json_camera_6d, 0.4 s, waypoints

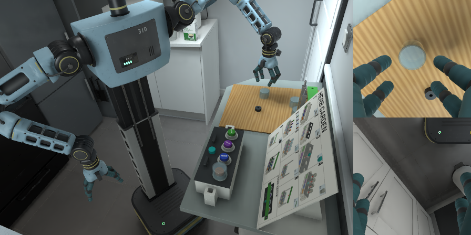R -289 273 955, 14 77 63, 81 -45 38, 112, tips 19 -66 131, 19 66 131, -19 66 131, -19 -66 131. L 440 -184 1181, 14 77 63, 61 43 -66, 49, tips 19 33 131, 19 -32 131, -19 -32 131, -19 33 131. Base. Camera 761, -14 -77 -62
{"right": {"position": [-0.289, 0.273, 0.955], "rotation": [-0.574, -0.453, 0.682, 0.807, -0.452, 0.379], "gripper": 0.112, "thumb": [0.019, -0.066, 0.131], "index": [0.019, 0.066, 0.131], "middle": [-0.019, 0.066, 0.131], "ring": [-0.019, -0.066, 0.131]}, "left": {"position": [0.440, -0.184, 1.181], "rotation": [0.781, -0.472, 0.409, 0.610, 0.433, -0.664], "gripper": 0.049, "thumb": [0.019, 0.033, 0.131], "index": [0.019, -0.032, 0.131], "middle": [-0.019, -0.032, 0.131], "ring": [-0.019, 0.033, 0.131]}, "base": [0.000, 0.000, 0.000]}

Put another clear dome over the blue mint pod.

{"right": {"position": [-0.289, 0.273, 0.955], "rotation": [-0.574, -0.454, 0.682, 0.807, -0.453, 0.378], "gripper": 0.112, "thumb": [0.019, -0.066, 0.131], "index": [0.019, 0.066, 0.131], "middle": [-0.019, 0.066, 0.131], "ring": [-0.019, -0.066, 0.131]}, "left": {"position": [0.440, -0.180, 1.184], "rotation": [0.686, -0.528, 0.501, 0.715, 0.362, -0.598], "gripper": 0.050, "thumb": [0.019, 0.033, 0.131], "index": [0.019, -0.033, 0.131], "middle": [-0.019, -0.033, 0.131], "ring": [-0.019, 0.033, 0.131]}, "base": [0.000, 0.000, 0.000]}
